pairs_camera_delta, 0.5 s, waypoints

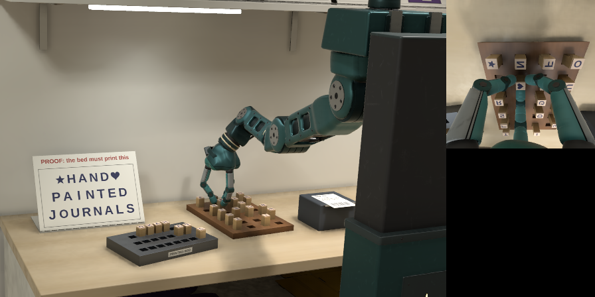R -7 144 2115, -5 97 22, 100 5 -1, 19, tips 0 -18 152, 16 9 153, -15 9 153. Base. Camera 649, 5 -97 -22

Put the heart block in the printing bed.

position x=+0 y=+0 z=+0 grip=-17 thumb thumb_x=+0 thumb_y=+6 thumb_z=-3 index index_x=-8 index_y=-5 index_z=-5 middle middle_x=+8 middle_y=-5 middle_z=-5 | base forward=+0 left=+0 turn_left=+0.0
